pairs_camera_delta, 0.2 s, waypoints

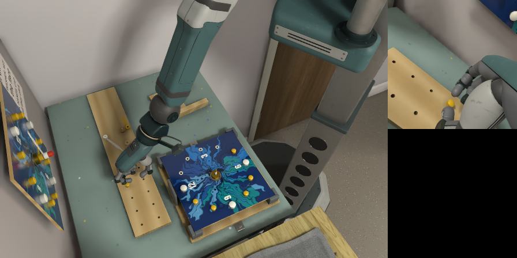R -159 140 884, 3 69 73, -90 34 -28, 11, tips 18 29 106, 17 65 108, 6 44 74. Base. Camera 840, -1 -60 -80

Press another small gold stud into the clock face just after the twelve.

position x=-27 y=+12 z=+18 rotation rx=-1.0 ry=+0.8 rz=+1.9 grip=+1 thumb thumb_x=+0 thumb_y=+0 thumb_z=+0 index index_x=+0 index_y=+0 index_z=+0 middle middle_x=+0 middle_y=+0 middle_z=+0 | base forward=+0 left=+0 turn_left=+0.0
